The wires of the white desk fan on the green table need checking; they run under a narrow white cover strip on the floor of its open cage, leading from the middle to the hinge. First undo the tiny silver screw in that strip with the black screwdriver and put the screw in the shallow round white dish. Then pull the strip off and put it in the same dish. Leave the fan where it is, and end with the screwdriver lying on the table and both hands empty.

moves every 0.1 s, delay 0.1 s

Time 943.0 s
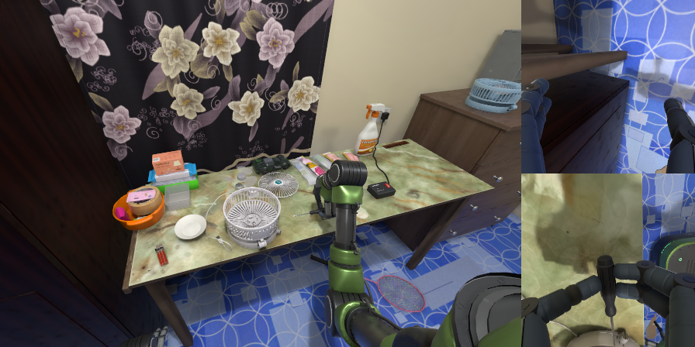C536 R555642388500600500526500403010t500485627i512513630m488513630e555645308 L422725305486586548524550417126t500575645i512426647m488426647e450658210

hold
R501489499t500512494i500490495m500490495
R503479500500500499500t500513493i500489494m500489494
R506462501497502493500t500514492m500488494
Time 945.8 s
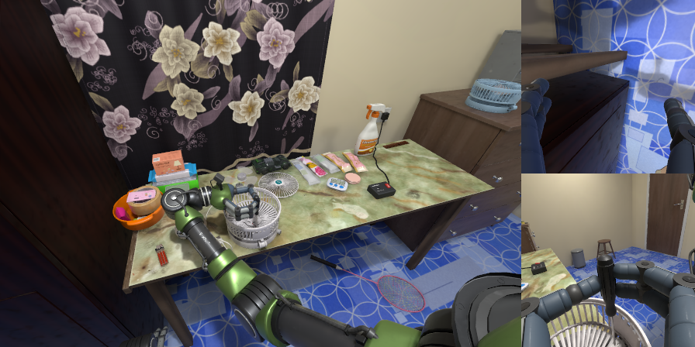C537 R500614363595500470470500405010t500486628i512513630m488513630e501634304 L421729304487586548523550417126t500575645i512426647m488426647e448662209

R501505499
hold
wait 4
R502499500
hold
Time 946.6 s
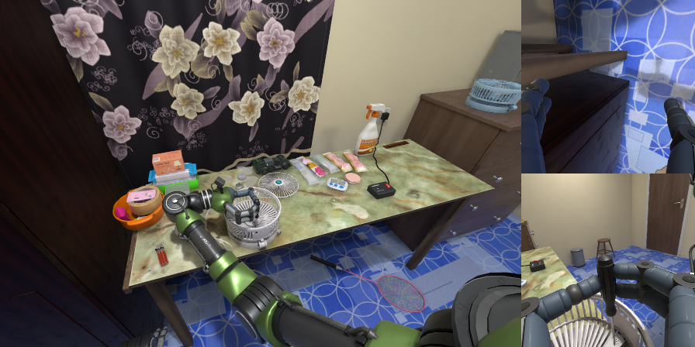C537 R500616363595500470470500405010t500486628i512513630m488513630e501635303 L421729304487586548523550417126t500575645i512426647m488426647e448662209

hold
hold
R501500499
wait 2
R504503499501499500500
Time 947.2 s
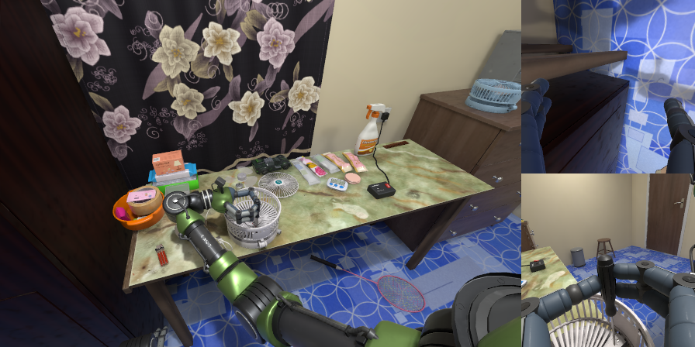C537 R500616363595500470470500405010t500486628i512513630m488513630e502635304 L421729304487586548523550417126t500575645i512426647m488426647e448662209

R506507498
R506509498t500513493i500488493m500488493
R504508498
R502505499
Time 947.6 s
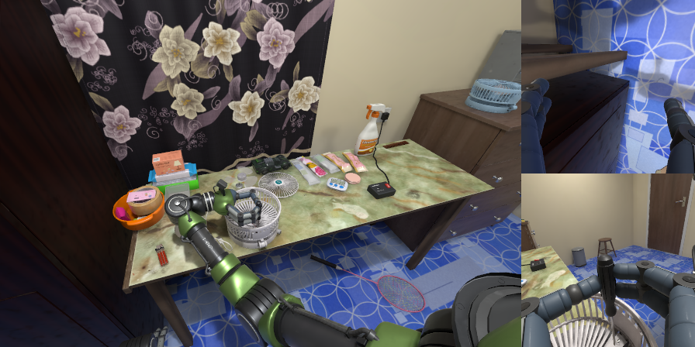C537 R501619363596500471471500404010t500486628i512513630m488513630e503636303 L421729304487586548523550417126t500575645i512426647m488426647e448662209

R502504499
hold
R501502500
R501502500
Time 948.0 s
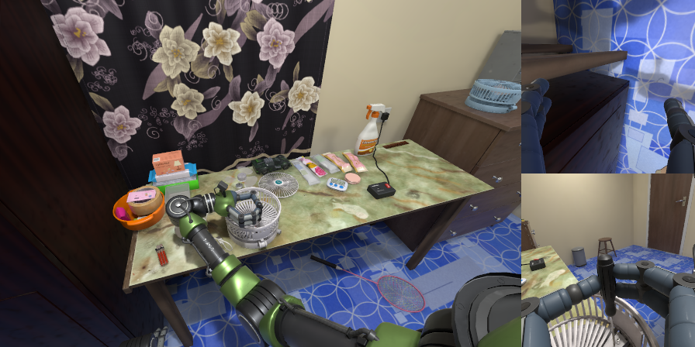C537 R502619363596500471471501404010t500486628i512513629m488513630e503637302 L421729304487586548523550417126t500575645i512426647m488426647e448662210

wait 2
R501496499
R501491499
R502490496
R503492493
